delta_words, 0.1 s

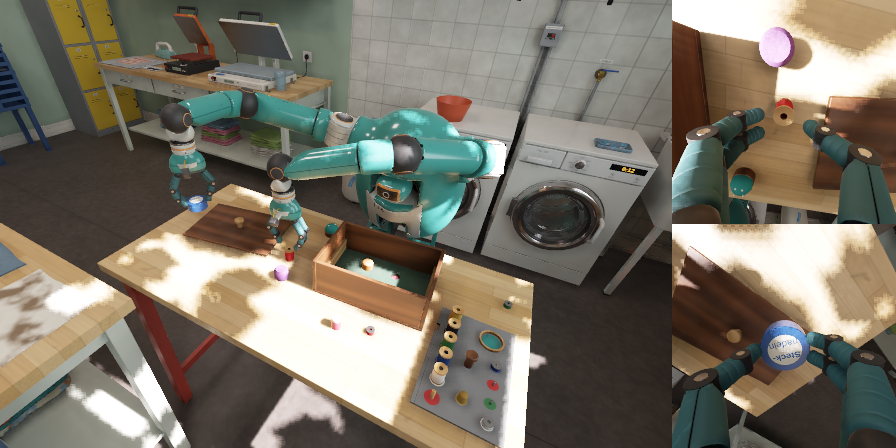R -392 518 832, 0 100 0, -93 0 -36, 48, tips 0 -33 145, 12 32 146, -12 33 146. L -119 610 758, 3 100 0, -94 3 33, 42, tips 0 30 145, 12 -29 146, -12 -29 146. Base. Camera 679, 2 58 81, 100 -3 0

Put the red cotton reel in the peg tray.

R right 0 close 15t500511497i500491498m500491498 L down 2 near 1 close 1t500500500i500500500m500500500 B500500500
